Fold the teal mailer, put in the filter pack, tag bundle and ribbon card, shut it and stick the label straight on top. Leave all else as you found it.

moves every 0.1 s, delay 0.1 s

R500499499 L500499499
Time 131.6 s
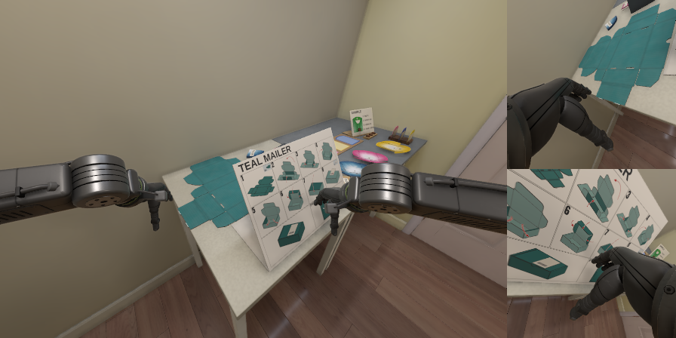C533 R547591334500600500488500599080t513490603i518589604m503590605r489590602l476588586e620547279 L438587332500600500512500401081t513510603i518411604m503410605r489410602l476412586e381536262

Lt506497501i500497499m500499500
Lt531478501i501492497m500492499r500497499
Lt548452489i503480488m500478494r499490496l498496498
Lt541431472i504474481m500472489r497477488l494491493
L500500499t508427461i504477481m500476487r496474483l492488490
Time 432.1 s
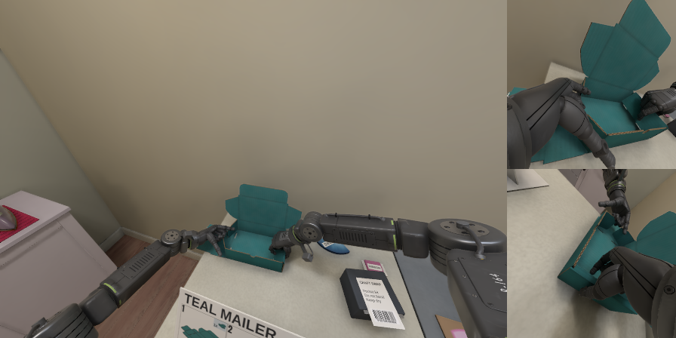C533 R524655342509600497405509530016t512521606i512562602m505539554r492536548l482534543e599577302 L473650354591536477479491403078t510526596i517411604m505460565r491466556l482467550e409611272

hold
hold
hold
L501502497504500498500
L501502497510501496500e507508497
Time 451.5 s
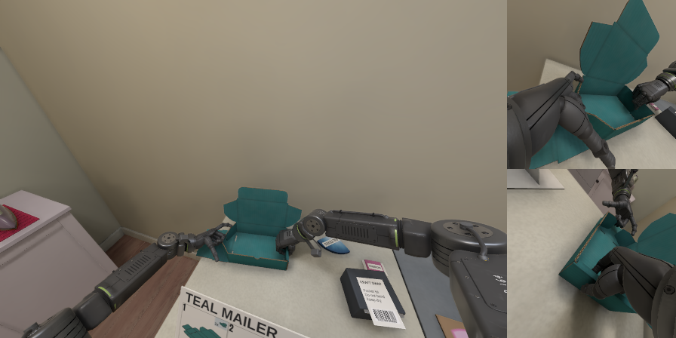C533 R528655344507600500401507515002t512526605i515542600m505540557r491537546l481535544e601578301 L473650349590534472473494404081t510526596i523388583m505461565r491466556l482467550e408611271

Rm500499498
Rm500499498
hold
R499500499t506538478i499490494
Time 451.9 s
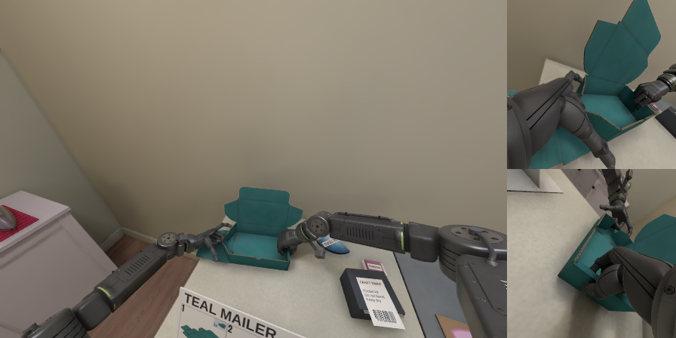C533 R528655343502600501401502515002t512527605i518543600m505541557r492537546l482535543e602578299 L472650349590534472473494404081t510526596i521389582m505460565r491466556l482467550e407611271

hold
Rt507538479i499491495
Ri498491495
L499498497t503482508i497507508m500503497r500500499
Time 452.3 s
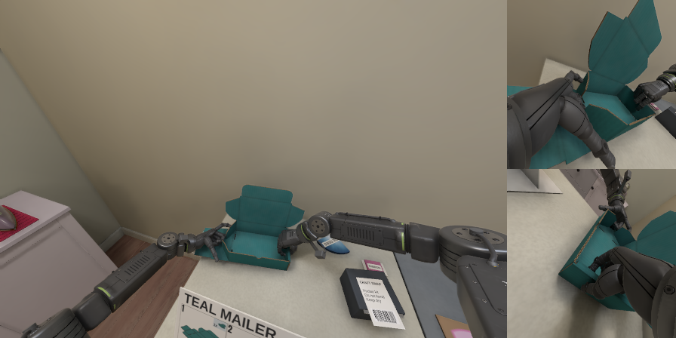C533 R528655344501600501401501515002t513527605i519542600m505541557r492537546l482535543e602579298 L472650349590534472473494404081t510526596i521389582m505460565r491466556l482467550e407611270

L494486490501501502500t502477509i492525521
L489474483502502504500t502483507i492534521
Rt507538478 L491471485505505508500t501483505i496538514m500501498r500500498l500500499
Ri499489495 L497475493508509512500t501474503i500540502m500500497r500500497l500500498e482476507
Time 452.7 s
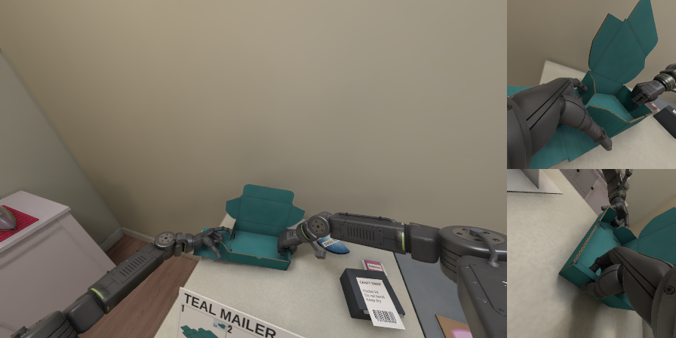C533 R528655343501600501401501515001t513528605i518543600m505541557r492537546l482535542e602579298 L471646346589536472472494404058t512507604i514409601m505463562r491466556l482467550e403609268

Rt507536479i499488494 L504479502510511515500t502464500i503539494m500500497
Rt507535480 L507481506511512517500t500507498i499487500m500500502r500500501l500500501
L508481506511512518500t500517497m500500502
L507481506511513518500m500500502
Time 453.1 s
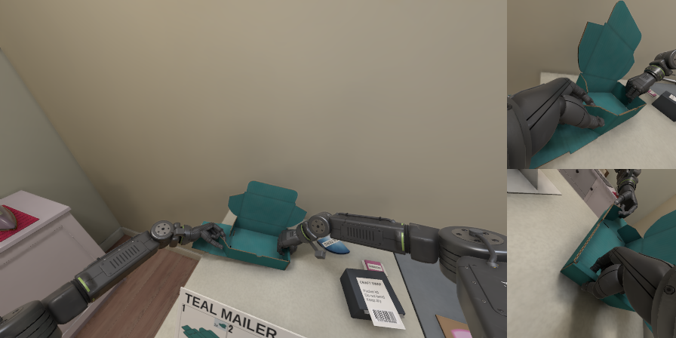C533 R528655343500600500401500516000t513530604i516545601m505541556r492537546l482535542e602579298 L471639345579552467462498407012t513480607i515448604m505463560r491466553l482467548e398602271

L507481505511513518500r500500501
L508482505512512517500
L509484504512513517500
L511486504512513515500
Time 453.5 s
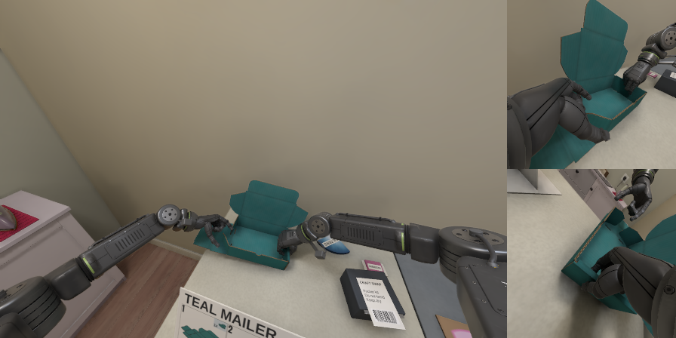C533 R528655343500600500401500516000t513530604i516545601m505541556r492537546l482535542e602579298 L472634347560572465449500414044t513499604i512422606m505463562r491466555l482467550e398594278

L514492503513515514500
L517497501513516512500
L519500500514517510500
L519501500514517510500
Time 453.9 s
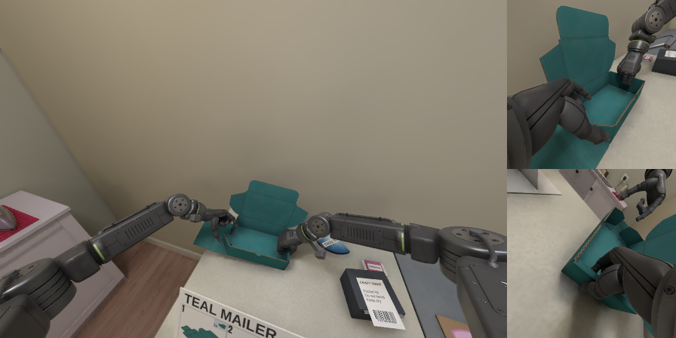C533 R528655343500600500401500516000t513530604i516545601m505541556r492537546l482535542e602579298 L476631349541586468435502424045t513500604i512422605m505463562r491466555l482467550e401589284

L519501500514517510500
L519501500514517510500
L518501499513517510500e516492514
L518502499513517510500
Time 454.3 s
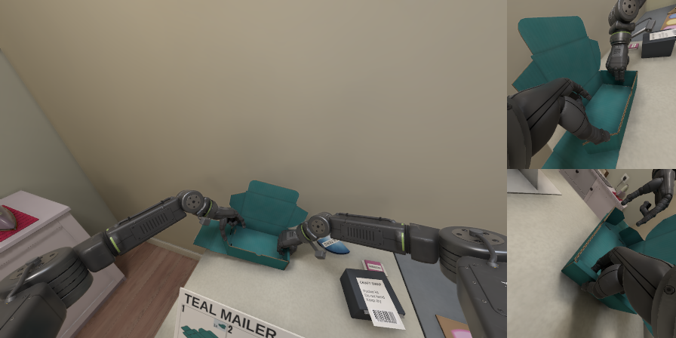C533 R528655343500600500401500516000t513530604i516545601m505541556r492537546l482535542e602579298 L482632350524594476421504439045t513500604i512422605m505463562r491466555l482467550e406588289

L518501499514517510500
L518502499514517510500
L519501499514517509500
L518501499513516509500
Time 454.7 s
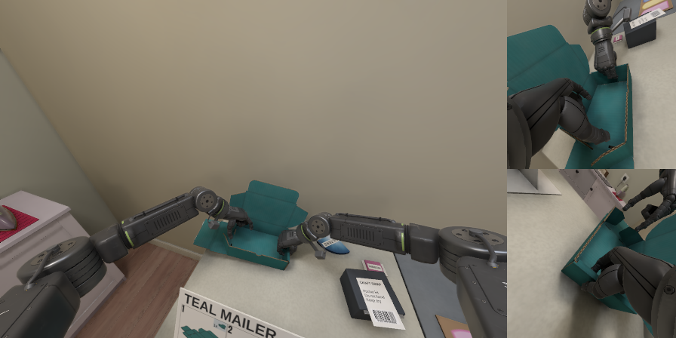C533 R528655343500600500401500516000t513530604i516545601m505541556r492537546l482535542e602579298 L488633350508599488410502457045t513500604i512422605m505463562r491466555l482467550e411586293

L512501499509511506500
hold
hold
hold
